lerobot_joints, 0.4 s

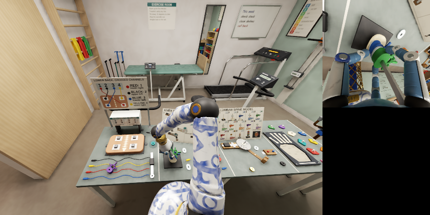R joints 19 42 41 121 -61 54 162, 429 16 123, -2 -35 -94, -10 -93 35, 48, tips 0 -27 146, 32 14 147, -30 14 146. Torso joints 575. Base. Camera 26 139 853, 78 -12 -61, -15 -99 0
{"j1.pos": 19.0, "j2.pos": 41.7, "j3.pos": 41.1, "j4.pos": 121.0, "j5.pos": -60.9, "j6.pos": 54.1, "j7.pos": 161.8, "grip.pos": 34, "thumb_x.pos": 0.0, "thumb_y.pos": -26.9, "thumb_z.pos": 145.7, "index_x.pos": 32.1, "index_y.pos": 14.1, "index_z.pos": 146.7, "middle_x.pos": -30.4, "middle_y.pos": 14.4, "middle_z.pos": 146.3, "t1.pos": 575.0, "forward.pos": 0.0, "left.pos": 0.0, "turn_left.pos": 0.0}

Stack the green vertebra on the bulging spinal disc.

{"j1.pos": 19.1, "j2.pos": 41.6, "j3.pos": 41.2, "j4.pos": 121.1, "j5.pos": -60.8, "j6.pos": 54.0, "j7.pos": 161.7, "grip.pos": 45, "thumb_x.pos": 0.0, "thumb_y.pos": -41.6, "thumb_z.pos": 146.7, "index_x.pos": 36.1, "index_y.pos": 20.2, "index_z.pos": 146.7, "middle_x.pos": -35.6, "middle_y.pos": 20.5, "middle_z.pos": 146.3, "t1.pos": 575.0, "forward.pos": 0.0, "left.pos": 0.0, "turn_left.pos": 0.0}
